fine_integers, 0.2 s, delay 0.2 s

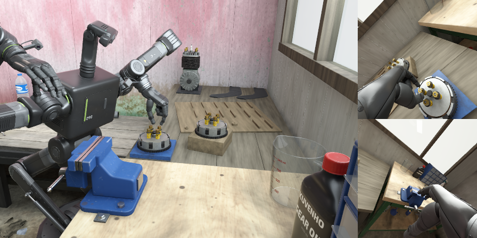R 329 -378 302, 35 0 -94, 94 1 35, 96, tips 15 -12 123, 21 106 124, 4 106 125, -13 107 122, -28 104 102. L 443 13 124, 0 -1 -100, -96 -27 0, 8, tips 15 -30 124, 15 -63 125, 6 -43 72, -10 -41 64, -21 -39 57. Base. Camera 1056 -906 541, -46 82 -34, 87 50 2
32924,-37800,30249,20239,20348,3609,9600,1495,-1204,12306,2111,10565,12424,395,10633,12532,-1254,10668,12163,-2815,10435,10223,44281,1267,12377,24948,-18996,103,830,1507,-2990,12421,1539,-6312,12531,637,-4327,7163,-983,-4056,6383,-2149,-3940,5724,0,0,0

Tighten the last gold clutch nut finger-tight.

32967,-37766,30254,20236,20350,3602,9600,1492,-1200,12307,2112,10562,12425,393,10631,12533,-1256,10666,12164,-2816,10434,10224,44562,2082,10470,26271,-17215,-35,849,1564,-2994,12409,1532,-6294,12525,641,-4329,7366,-983,-4057,6584,-2153,-3941,5919,-10,12,4
